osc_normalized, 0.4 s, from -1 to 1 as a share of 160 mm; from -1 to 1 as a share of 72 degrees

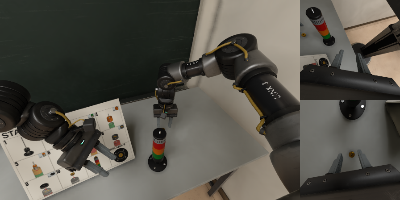R 552 -228 83, -12 3 -99, 26 97 0, 46. L 349 39 241, -32 -56 -77, -87 50 0, 40. Base. Head -17 41. Camera 131 -24 658, 72 -22 -66, -29 -96 0

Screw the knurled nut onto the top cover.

[0.116, -0.026, -0.174, -0.017, -0.075, 0.101, 0.16, 0.000, 0.000, 0.000, 0.000, 0.000, 0.000, 0.28, 0.000, 0.000, 0.000, 0.000, 0.000]
